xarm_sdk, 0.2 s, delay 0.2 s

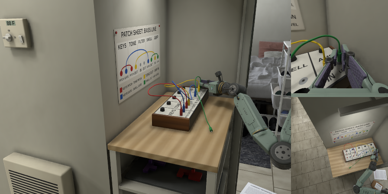R 687 222 93, 99 8 -8, 8 -100 1, 11. Base. Camera -404 1111 484, 85 -41 -32, -44 -90 -3
arm.set_servo_cartesian([687.1, 222.4, 93.0, 171.0, -85.2, 13.4])
arm.set_gripper_position(78)
base.move(0.0, 0.0, 0.0)

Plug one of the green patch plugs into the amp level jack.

arm.set_servo_cartesian([689.0, 222.9, 77.5, 170.0, -83.5, 14.4])
arm.set_gripper_position(0)
